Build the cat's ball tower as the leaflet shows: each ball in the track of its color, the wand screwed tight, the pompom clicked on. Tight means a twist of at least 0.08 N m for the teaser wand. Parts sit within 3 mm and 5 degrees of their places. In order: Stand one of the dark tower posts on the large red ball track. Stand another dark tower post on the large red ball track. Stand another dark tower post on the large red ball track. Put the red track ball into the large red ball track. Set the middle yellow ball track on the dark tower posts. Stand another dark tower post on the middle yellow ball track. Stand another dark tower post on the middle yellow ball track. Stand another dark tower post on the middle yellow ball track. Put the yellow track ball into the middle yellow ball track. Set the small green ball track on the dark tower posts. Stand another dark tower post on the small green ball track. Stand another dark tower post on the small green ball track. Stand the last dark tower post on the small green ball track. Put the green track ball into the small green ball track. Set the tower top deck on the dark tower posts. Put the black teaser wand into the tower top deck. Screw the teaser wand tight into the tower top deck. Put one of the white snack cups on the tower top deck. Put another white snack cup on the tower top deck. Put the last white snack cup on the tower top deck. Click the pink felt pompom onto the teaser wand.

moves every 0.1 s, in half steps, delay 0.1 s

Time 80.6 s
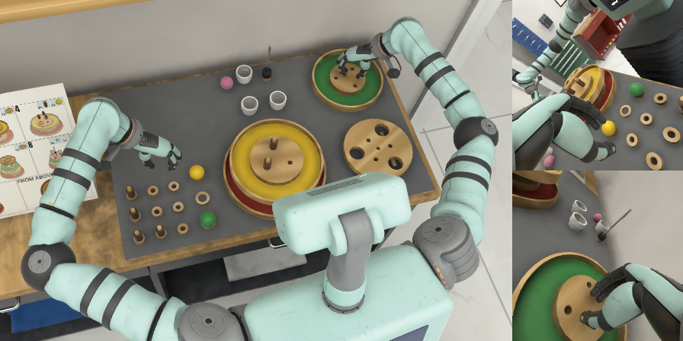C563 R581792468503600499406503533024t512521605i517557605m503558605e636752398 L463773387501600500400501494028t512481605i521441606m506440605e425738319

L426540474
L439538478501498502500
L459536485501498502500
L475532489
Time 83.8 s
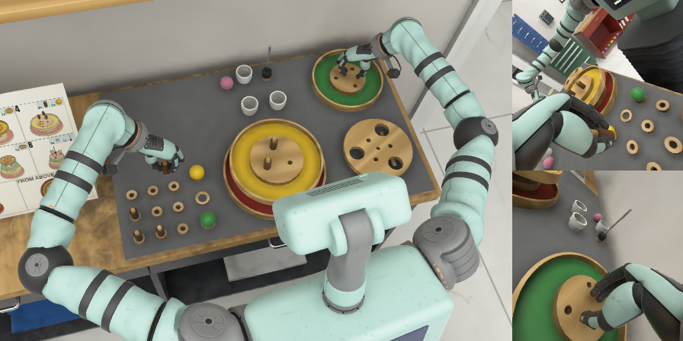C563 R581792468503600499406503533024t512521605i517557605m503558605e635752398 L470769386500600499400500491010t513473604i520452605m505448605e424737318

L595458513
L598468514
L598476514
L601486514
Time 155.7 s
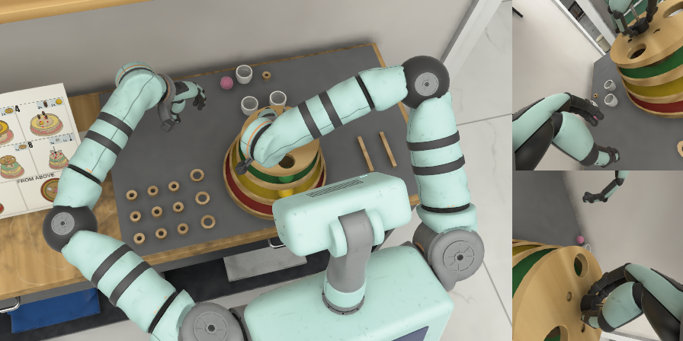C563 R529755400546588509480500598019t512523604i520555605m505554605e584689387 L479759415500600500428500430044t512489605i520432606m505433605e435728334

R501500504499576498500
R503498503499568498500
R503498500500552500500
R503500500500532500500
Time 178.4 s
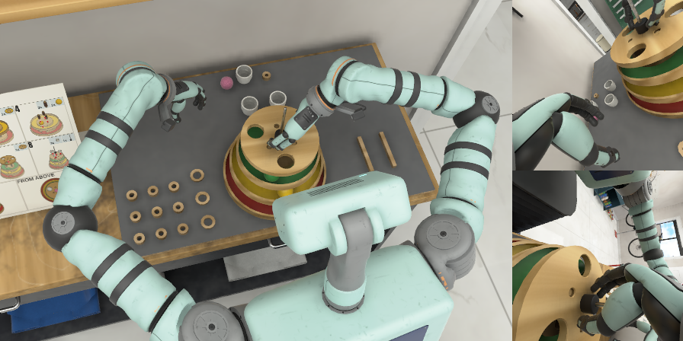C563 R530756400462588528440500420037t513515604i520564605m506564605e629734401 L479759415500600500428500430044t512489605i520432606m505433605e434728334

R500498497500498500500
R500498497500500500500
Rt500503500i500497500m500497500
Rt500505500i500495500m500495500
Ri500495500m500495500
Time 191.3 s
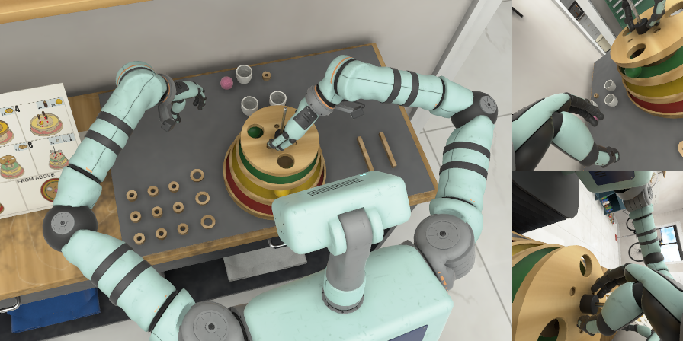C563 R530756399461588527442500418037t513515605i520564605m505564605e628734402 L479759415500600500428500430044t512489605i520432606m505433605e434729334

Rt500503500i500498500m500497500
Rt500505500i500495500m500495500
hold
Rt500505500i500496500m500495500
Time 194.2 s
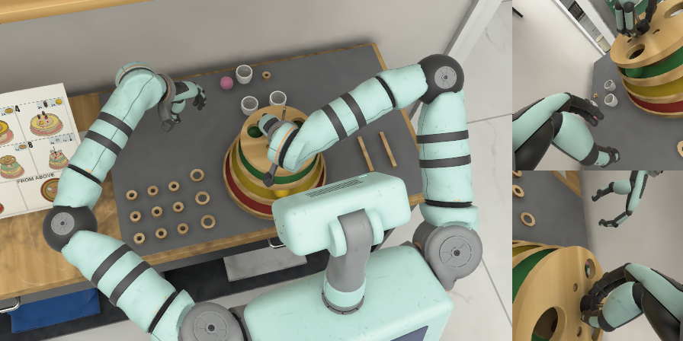C563 R529756400539589525445500584019t512523604i520554605m506554605e595697395 L479759415500600500428500430044t512489605i520432606m505433605e434729334

R500500503502576499500e426466456
R501500504500576500500
R503500503499578498500t504517495
R503500503499574498500
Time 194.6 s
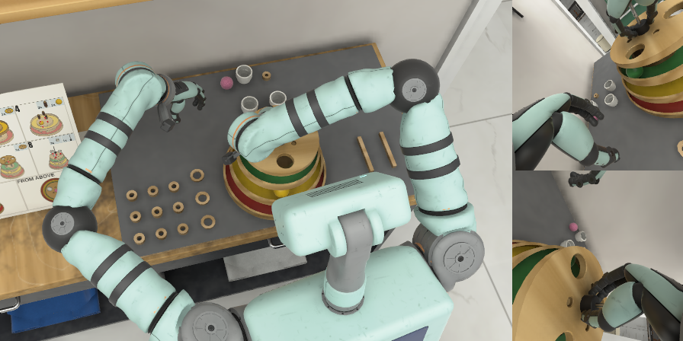C563 R529756400547589499501500600019t512523604i520554605m506554605e579688384 L479759415500600500428500430044t512489605i520432606m505433605e435728334

R501500502500560500500e452504475
R503500500500544500500
R503500500499524498500
hold
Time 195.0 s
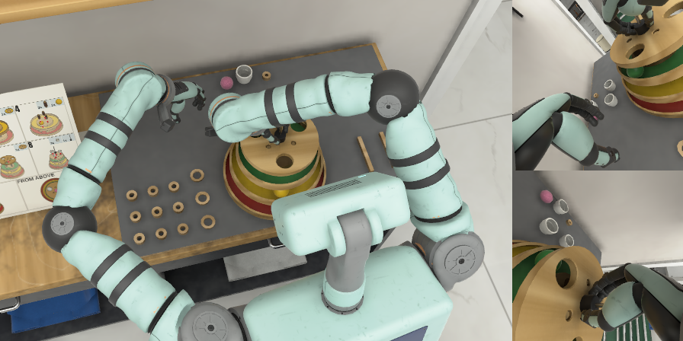C563 R529756400543588481541500591019t513523604i520554605m506554605e569686377 L479760415500600500428500430044t512489605i520432606m505433605e434729334

hold
hold
R502502496500498500500t502511497i499496499m499495498
R502500496500496500500t500502500i500499500m500499500
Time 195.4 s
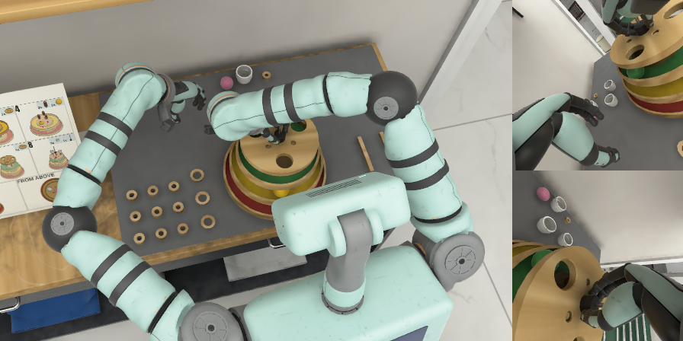C563 R529756400543588481542499591019t513523605i520554605m506554605e568686376 L479759415500600500428500430044t512489605i520432606m505433605e434729334

R502500496497492500500t500499500i500501500m500501500
R502500496497486500500t500498500i500502500m501501500
R502498496499470498500t500498500i500502500m500502500
R502498493499452498500t500498500i500503500m500503500
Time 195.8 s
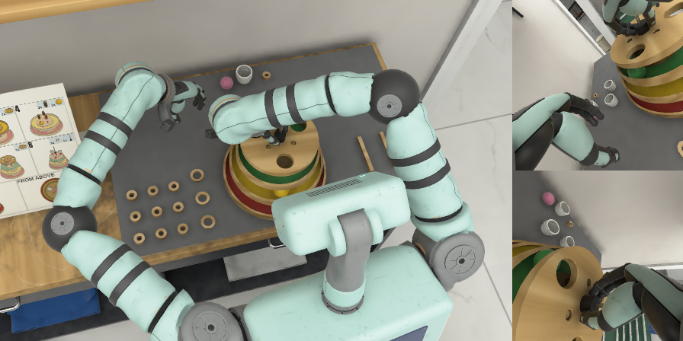C563 R529756400544588485534499594023t513520605i519556605m506556606e569686377 L479759415500600500428500430044t512489605i520432606m505433605e434729334

R504498492497432500500t500494499i500508500m500509499e550516544
R504498492498416501500t500494500i501509500e569530560
R504498492498408501500t500496500i501509500m500505500e578544565
R506498492498408501500i500502500e584558565
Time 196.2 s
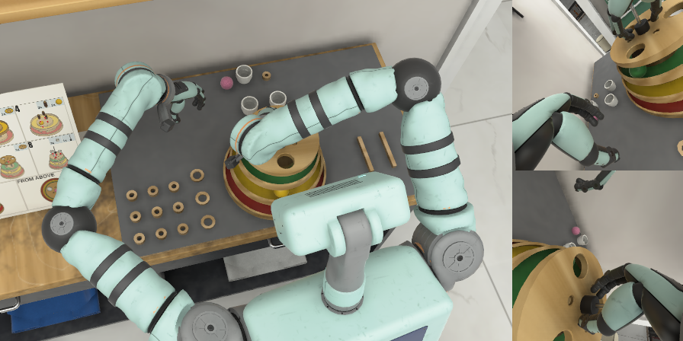C563 R529756400546588510478500598036t512515604i520564605m506564605e580688385 L479759415500600500428500430044t512489605i520432606m505433605e434728334

R508498494500408500500e591574564
R508498494500408500500
R509500495500408500500i500499500
R509500498500408500500
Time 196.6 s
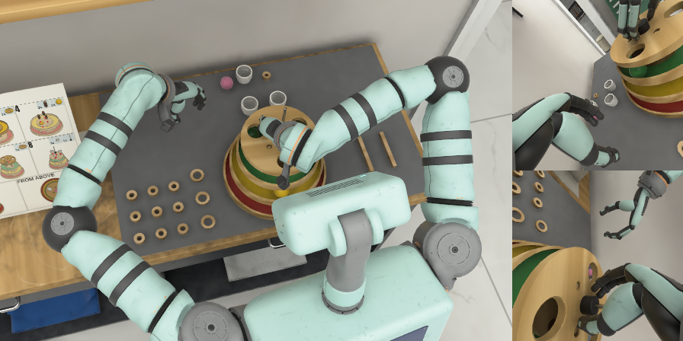C563 R529756399528588538420500560037t512514605i520565605m506564605e600702398 L479759415500600500428500430044t512489605i520432606m505433605e434729334

R509500498499408498500
R509498498499406498500
R510498499498406501500
R508500501498408501500
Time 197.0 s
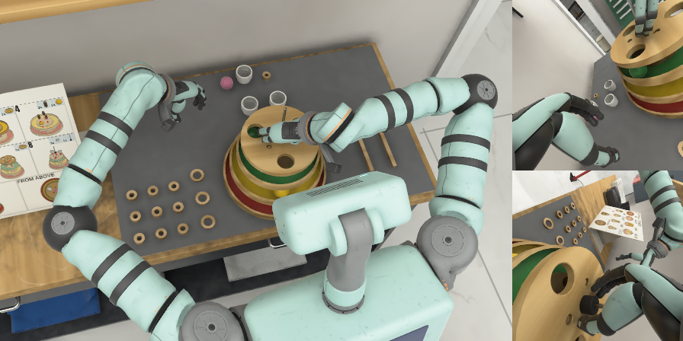C563 R530756399498588547400501492037t512514605i520564605m506564605e622720402 L479759415500600500428500430044t512489605i520432606m505433605e434728334

R505500503498408501500
R504498505497406500500
R504498505497406500500
R503498503497410500500
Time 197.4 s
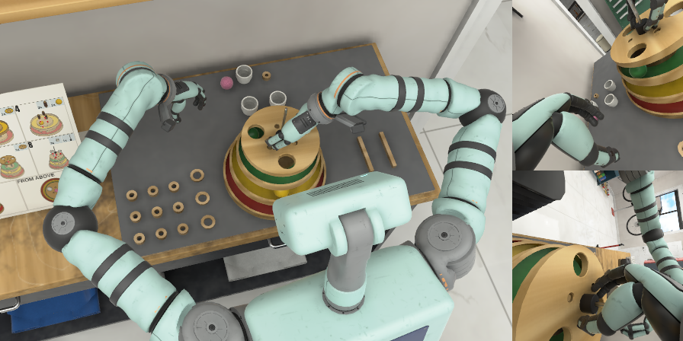C563 R531756400468588534429502429037t512514605i520565605m506564605e630731401 L479759415500600500428500430044t512489605i520432606m505433605e434728334

R501498502497426500500
R500498500497446500500
R499498498498470501500
hold
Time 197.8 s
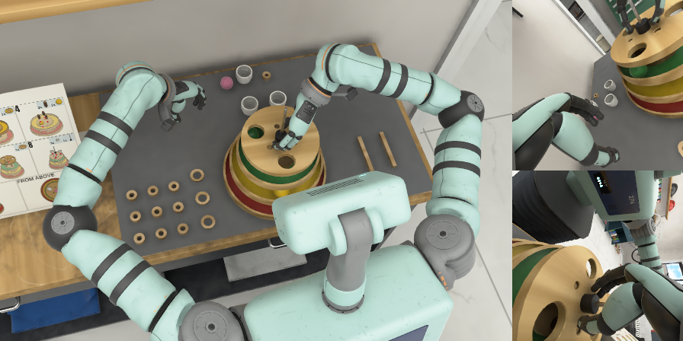C563 R530756400455588514471500404037t512514605i520564605m506564605e623737403 L479759415500600500428500430044t512489605i520432606m505433605e434728334

hold
Rt500503500i500498500m500497500
Rt500505500i500496500m500494500
Rt500505500i500496500
Rt500505500i500496500m500494500
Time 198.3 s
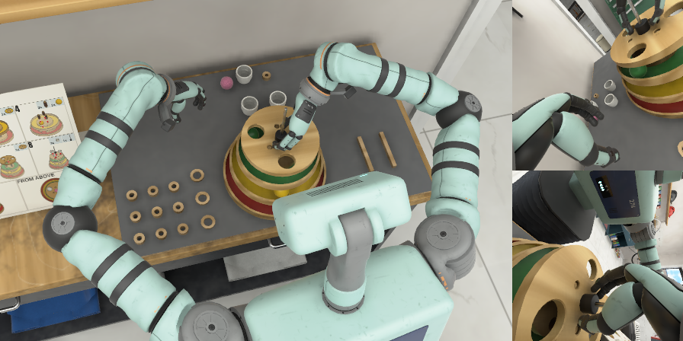C563 R530756400454588513473500404033t512517605i520563605m506562606e622737404 L479759415500600500428500430044t512489605i520432606m505433605e434728334

Rt500505500i500496500m500494500
Rt500505500i500496500m500494500
Rt500505500i500502500m500494500
Rt500503499i501500500m500498499
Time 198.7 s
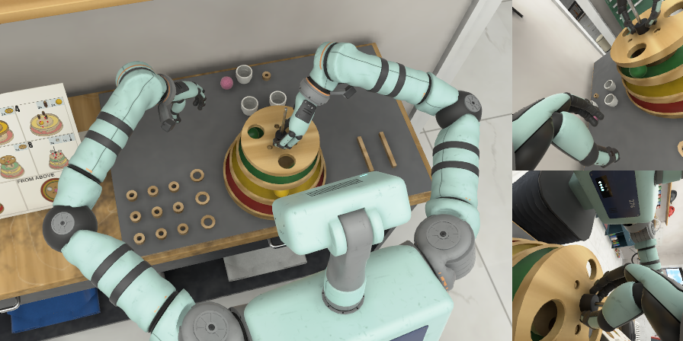C563 R530756400454588513473500404022t512522605i520558605m506555606e622737404 L479759415500600500428500430044t512489605i520432606m505433605e434728334

Rt501509497i500497499m499495497
Rt502515495i499493499m499493496
R500498497500502500500t502516495m499492496
R502498496500516500500i499494499m500491497
R500498494500534500500t501510498i500497500m500493498
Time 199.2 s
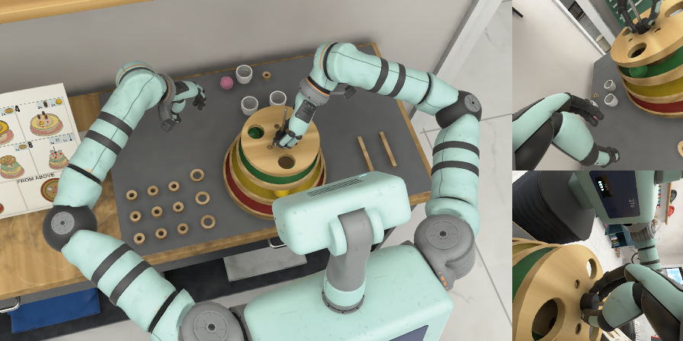C563 R530756400455588513472500404019t513524604i519557605m505554605e622737404 L479759415500600500428500430044t512489605i520432606m505433605e434728334

R500500494500554500500t501511497i500496499
R499500493500568500500t501513497m500492497
R498502494500572500500t501515496i500496499
R496500495500574500500t502516495m499491496
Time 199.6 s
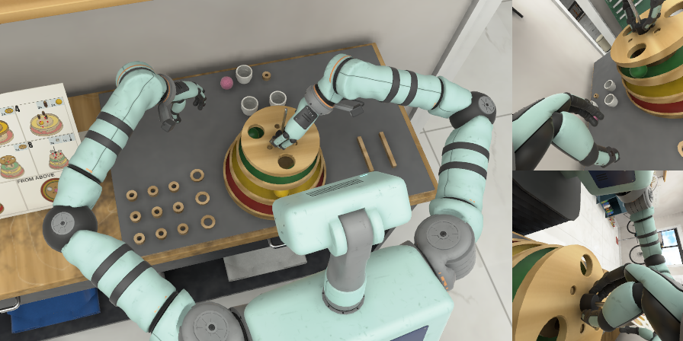C563 R530756399463588529438500421019t512523604i520556605m505554606e629734402 L479759415500600500428500430044t512489605i520432606m505433605e434728334

R496500495500574500500m499491496
R496500495500574500500
R496500495500574500500
R495500497502574499500
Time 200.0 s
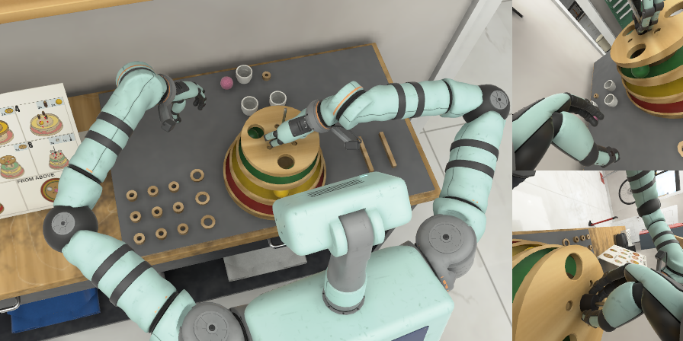C563 R530756399485589544406500467018t512524604i520556604m505554605e629725400 L479759415500600500428500430044t512489605i520432606m505433605e434729334

R495502497502574499500
R493500498503576500500
R494502500502576499500
R496500501502574499500
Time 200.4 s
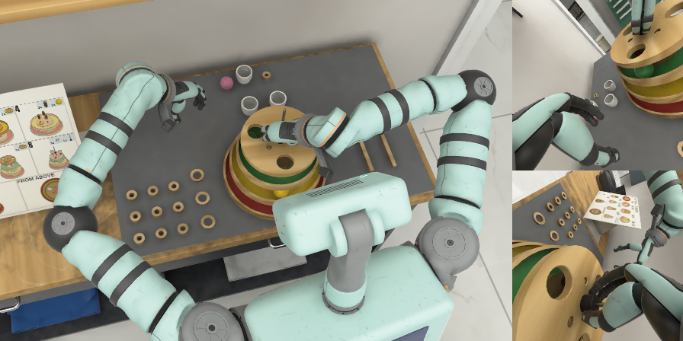C563 R530756399510589545403500522018t511523604i520555604m505554605e617714401 L479759415500600500428500430044t512489605i520432606m505433605e435729334

R496500501502574499500
R496500501502576499500
R497502503502576499500
R498502504502576499500t505516495i499497500
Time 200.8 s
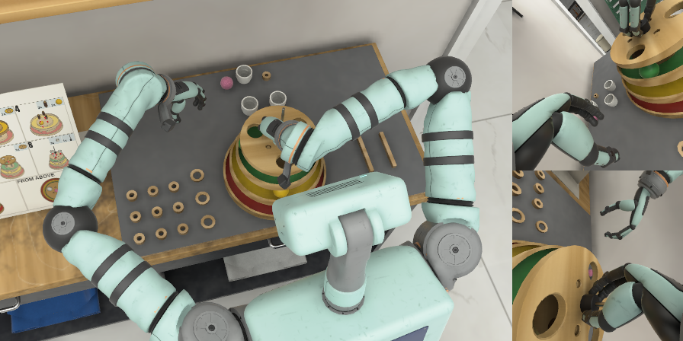C563 R529756399533589532430500571018t510523604i520555604m505554605e599700397 L479759415500600500428500430044t512489605i520432606m505433605e435729334

R501502504500576497500
R503500503500572497500
R503500503502558499500t508517495i499499500
R503502503502544499500e459494480
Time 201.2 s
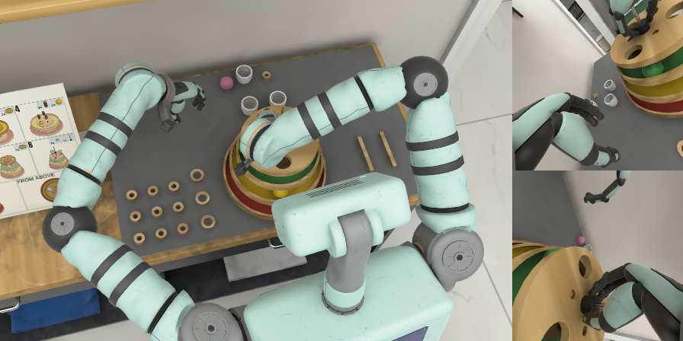C563 R529756399546588510479500598018t509523604i520553604m505554605e583689386 L479759415500600500428500430044t512489605i520432606m505433605e435729334

R504502502499536498500
R506502500499528498500
R506504500499516498500t510517495
R504504499
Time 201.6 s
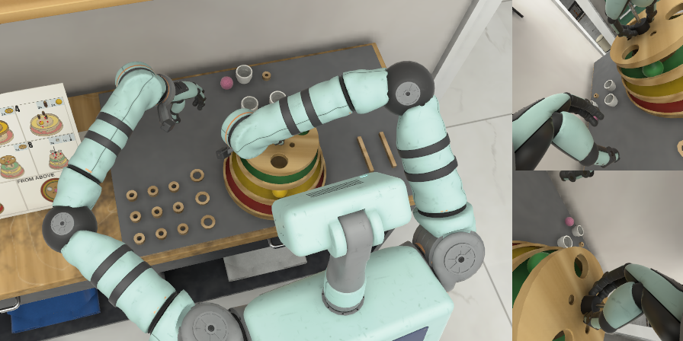C563 R529756400547588497506500600018t508523604i520553603m505554605e576687382 L479759415500600500428500430044t512489605i520432606m505433605e435728334

hold
Rt512517495i499500501
hold
hold
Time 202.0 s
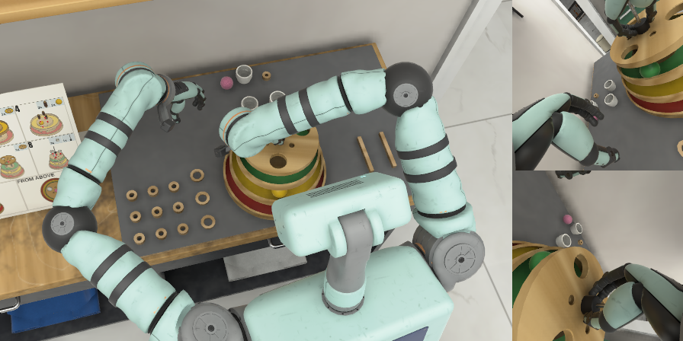C563 R528756400546588497507500600018t508523604i520553603m505554605e576686381 L479759415500600500428500430044t512489605i520432606m505433605e435728334

hold
hold
hold
R506504498499490498500
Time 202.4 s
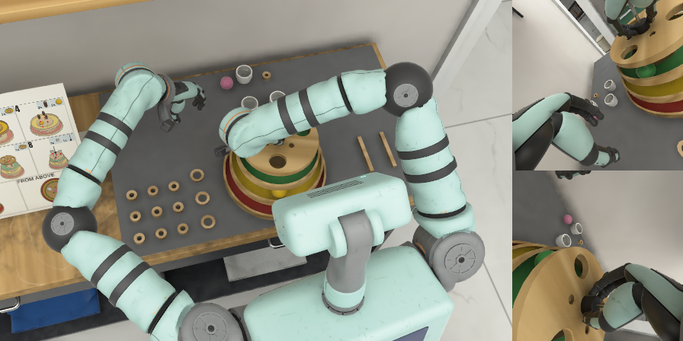C563 R528756400547588497507500600018t509523604i519553604m505554605e576686381 L479759415500600500428500430044t512489605i520432606m505433605e435728334

R505504496499476498500
R505504496500470500500t511518494
R505504496500468500500
R503504497499468498500
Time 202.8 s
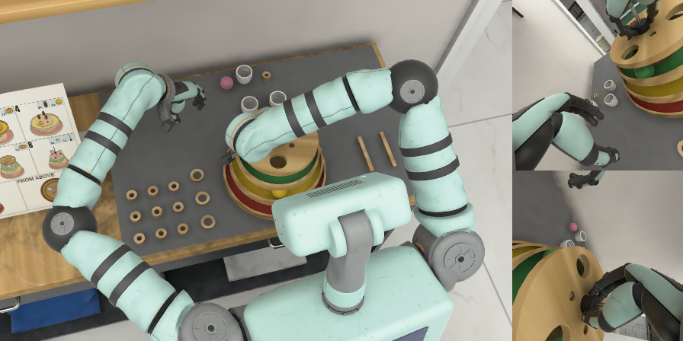C563 R528756400546588504492500600018t511523604i519554604m505554605e579687384 L479759415500600500428500430044t512489605i520432606m505433605e435728334

R503502497499470498500i499497499e525526529
R503502497499474498500
R503502497500480500500
R503502497500488500500t506515496i499494499m500490496
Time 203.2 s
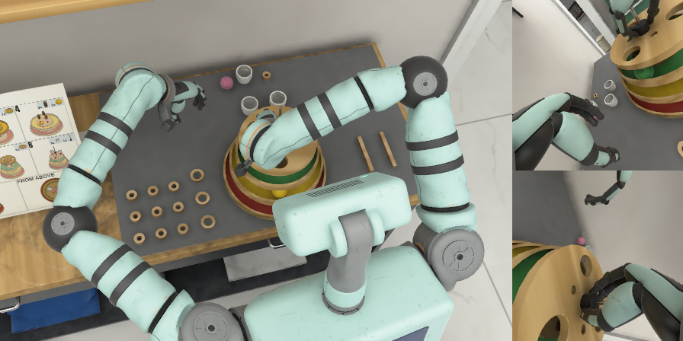C563 R529756399545588515469500595019t514524604i519557605m505554605e585691388 L479759415500600500428500430044t512489605i520432606m505433605e435728334

hold
R502500499
hold
Rt504516495
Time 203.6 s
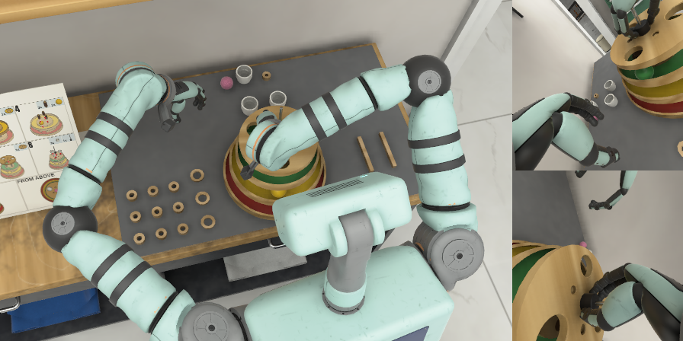C563 R529756399544588517464500593019t515524604i519556605m505554605e586691390 L479759415500600500428500430044t512489605i520432606m505433605e435728334

hold
hold
hold
hold
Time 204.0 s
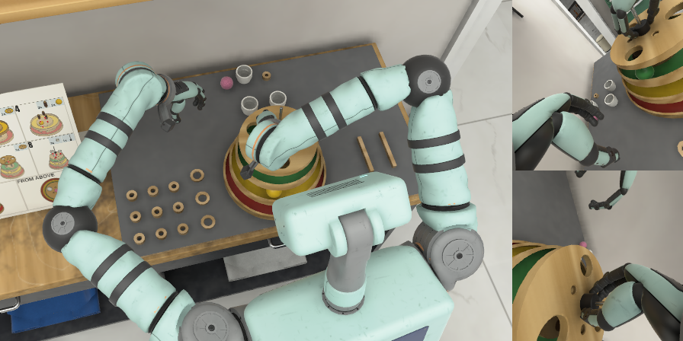C563 R529756399544588517464500593019t514524604i519556605m505554605e586692390 L479759415500600500428500430044t512489605i520432606m505433605e435728334

hold
R506500498500486500500
R507500496500472500500
R507500496500480500500t503515495i500495499
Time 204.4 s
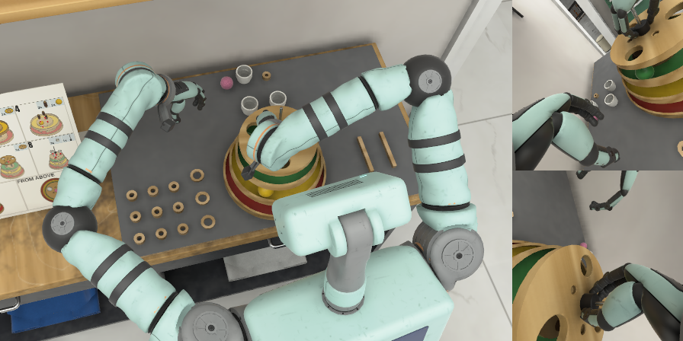C563 R529756399543588519460500591019t514524604i519557605m505554605e588692390 L479759415500600500428500430044t512489605i520432606m505433605e435728334

hold
hold
hold
hold
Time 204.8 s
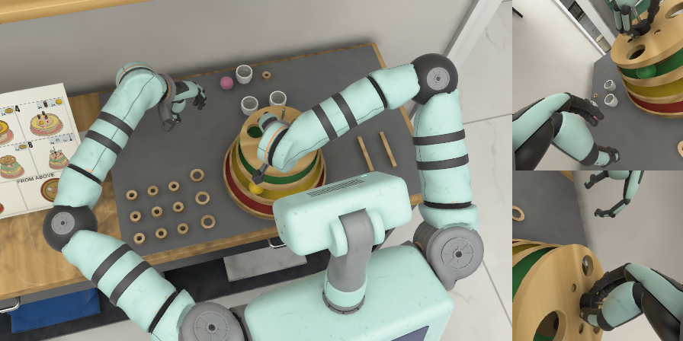C563 R529756399541588522452500588019t515524604i520557605m505554605e590694392 L479759415500600500428500430044t512489605i520432606m505433605e435728334

Rt501515496
hold
hold
hold
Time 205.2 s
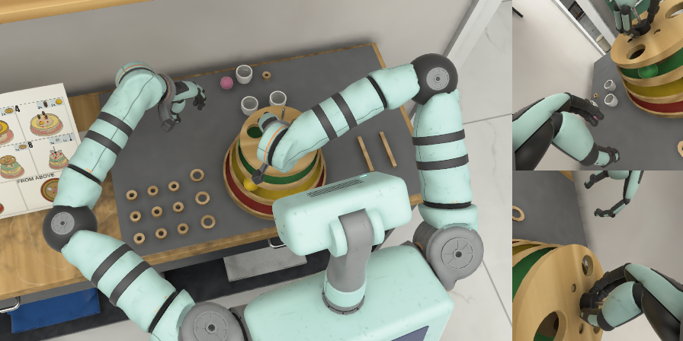C563 R529756399541588522452500588019t515524604i520557605m505554606e590694392 L479759415500600500428500430044t512489605i520432606m505433605e435728334

Rt500515496
hold
hold
hold
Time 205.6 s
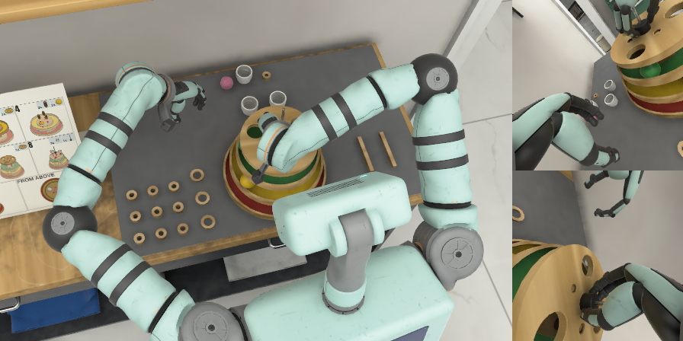C563 R529756399541588522452500588019t514524604i520557605m505554606e590694392 L479759415500600500428500430044t512489605i520432606m505433605e435728334

hold
hold
hold
hold
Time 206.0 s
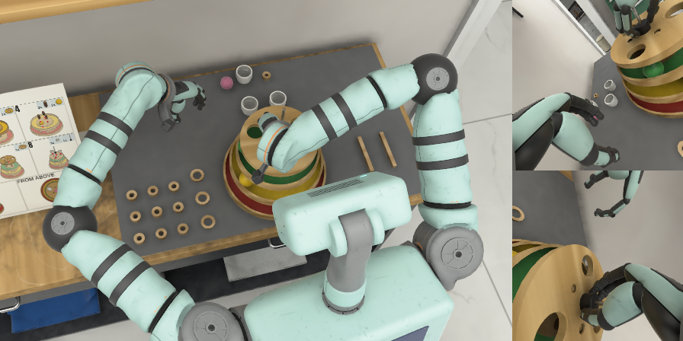C563 R529756399541588522452500588019t514524604i520557605m505554606e590694392 L479759415500600500428500430044t512489605i520432606m505433605e435728334

hold
R502500499500492500500t500515495
R504500499500486500500
R506500498502490499500
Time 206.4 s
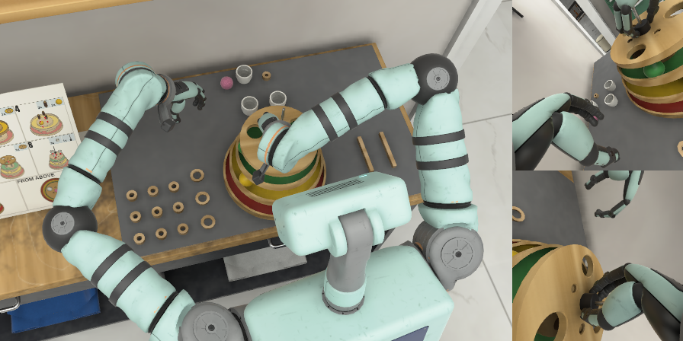C563 R529756399540588524450500586019t514524604i520557605m505554606e591694392 L479759415500600500428500430044t512489605i520432606m505433605e435728334

hold
hold
Rt499514496
hold
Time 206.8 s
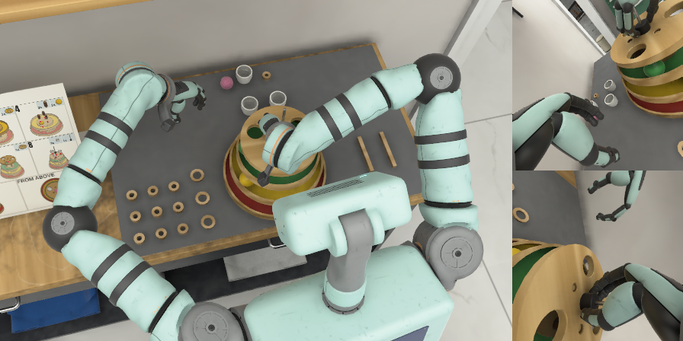C563 R530756399539588526446499584019t514524604i520557605m505555606e592695393 L479759415500600500428500430044t512489605i520432606m505433605e435728334

hold
hold
hold
hold
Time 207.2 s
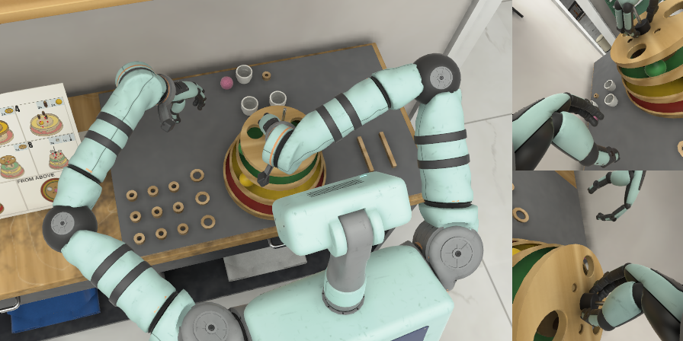C563 R530756399539588526446499584019t514524604i519557605m505554606e592695393 L479759415500600500428500430044t512489605i520432606m505433605e435728334

hold
hold
hold
R502498499t499509497i500497499m500494497 L520510514497496497500t500504500i500497500m500496500
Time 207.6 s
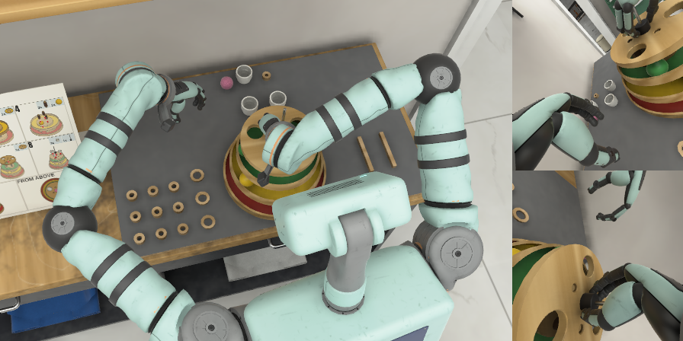C563 R530756399539588526446499584019t514524604i519557605m505554606e592695393 L479759415500600500428500430044t512489605i520432606m505433605e435728334

R500498497499498498500t500501500i500499500m500499500 L540524532495490494500t500505500i500495500m500495500
R502496499t500499500i500501500m500501500 L553532544494488492500
R500492497t500499500i500502500m500501500 L561538550492486491500
R495482494t500498500i500503500m500502500 L568542555491482489500m500499500
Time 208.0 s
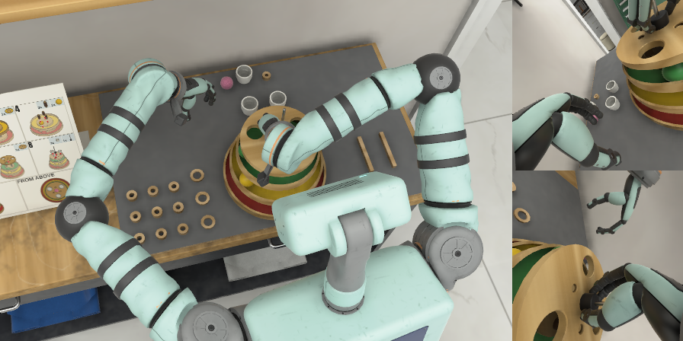C563 R529756399540588526446500584021t514523605i520558605m505556606e592695393 L486764422504600496432500426052t512493605i520428606m505428605e440731341

R489468491t500498500i500503500m500502500 L571544555492480488500
R487452488498494504500t500493500i500507500m500509499 L571546555495482488500
R491442492494488508500t499493500i500505500m500507499e521502503 L568546555495482488500
R511440509491482511500i500502500e557518517 L564544551494482490500
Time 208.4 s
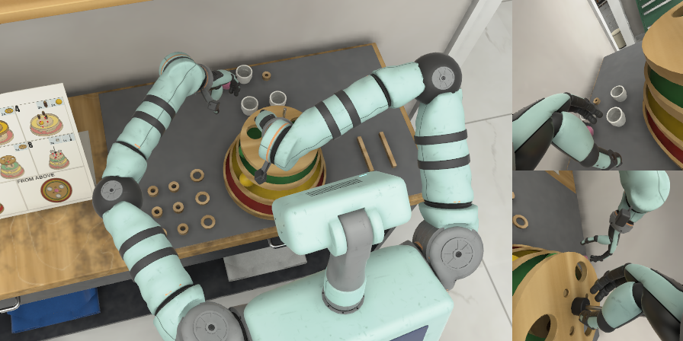C563 R527750398538589526444500583028t514520605i520562605m505559606e592692391 L501775434514599490443500418054t512494605i520427606m505428605e454737352

R533444530490476513500e587534526 L556542544495486491500
R556462550490474513500 L542538530499490493500
R569484562488474513500 L526532515500492497500
R571502565486472512500 L510518505502496499500
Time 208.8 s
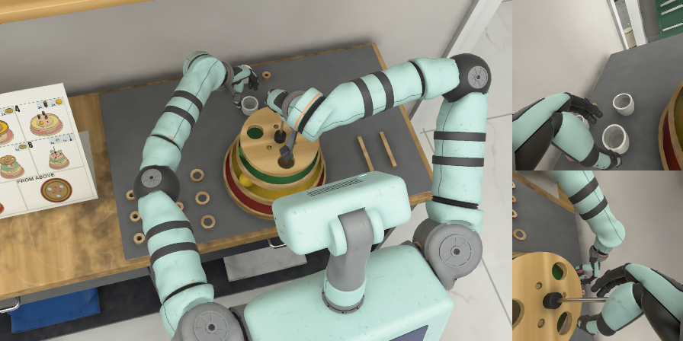C563 R533739404525594524431500572037t513515605i520564605m505564605e610698395 L513785444522597487452499412054t512494605i520427606m505428605e469742360

R570514564486472512500 L502504499
R567526564485472510500
R566534562485472510500
R560544559484472509500
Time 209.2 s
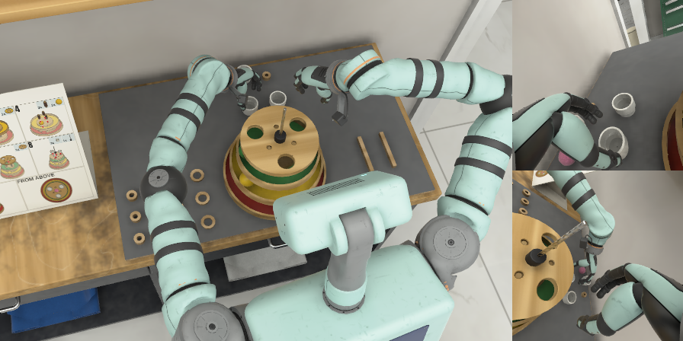C563 R548742419512598517417500556037t513514605i520564605m505564605e635713395 L514787445523597488453500412054t512494605i520427606m505428605e471744360

R557550554484472509500
R550546549485476507500
R543542542488478505500
R536534533490482503500
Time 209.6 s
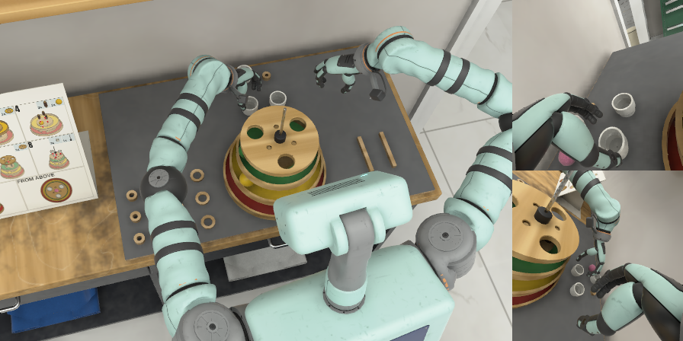C563 R561753431502600506407500538037t513514605i520564605m505564605e647723390 L514788445523597488453500412054t512494605i520427606m505428605e471744360

R525524523491486502500
R513512512
hold
hold
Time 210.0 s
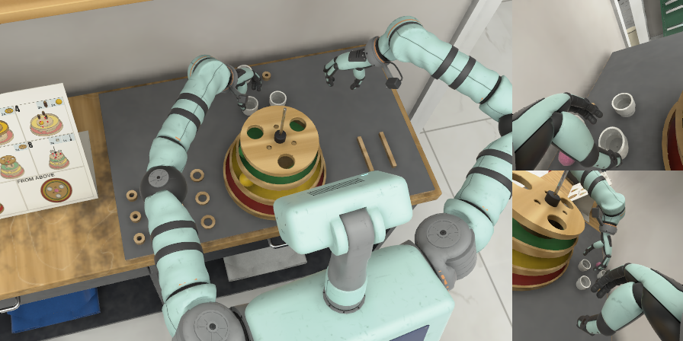C563 R567759437500600500404500528037t513514605i520564605m505564605e648727390 L514788445523597488453500412054t512494605i520427606m505428605e471744360

hold
R499498496500500500500
hold
R499496498 L499496493
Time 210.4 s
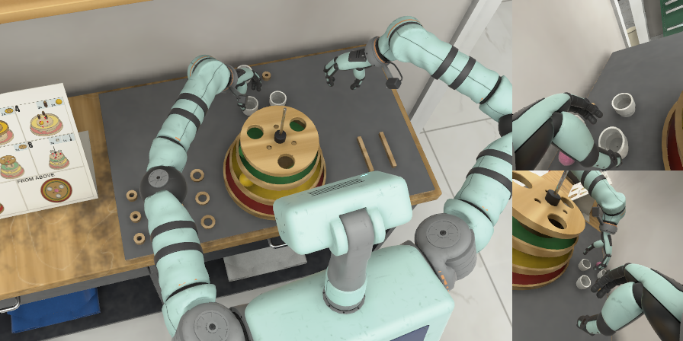C563 R567760437500600500404500528037t513514605i520564605m505564605e648727390 L514787445523597488453500412054t512494605i520427606m505428605e471744360

hold
hold
hold
L499510496t501497500i500503500m500505500
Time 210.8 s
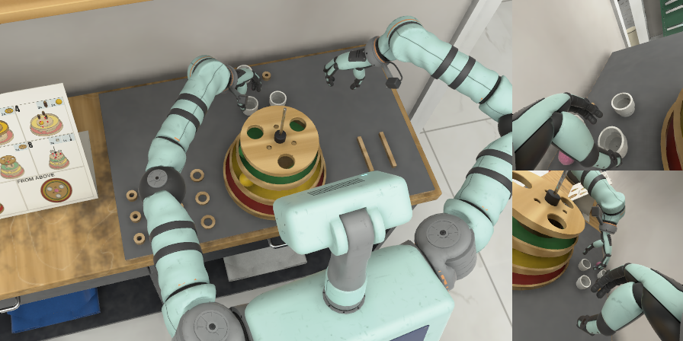C563 R567759437500600500404500528037t513514605i520564605m505564605e648727390 L514787445523597488453500412054t512494605i520427606m505428605e470744360

L499524496
L499530496i500503500m500505500
L499528496t500497500i500504500m500505500
L499516496t500497500i500504500m500505500
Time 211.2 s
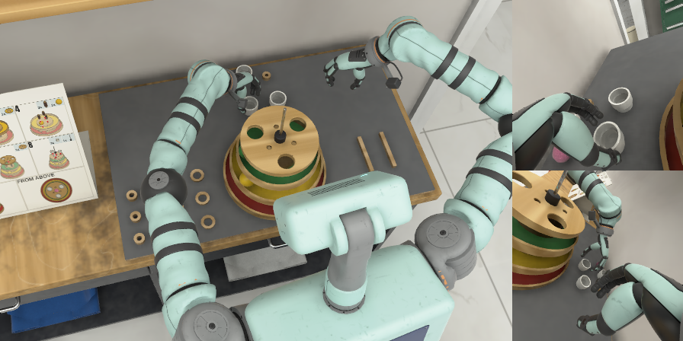C563 R567760437500600500404500528037t513514605i520564605m505564605e648727390 L514792445523597488453500412048t513492605i520430606m505432605e471747360

Lt500496500i500505500m500505500
L500496494i500506500m500505500
Lt500500499i500506500m500501500
Lt500501500i500507500
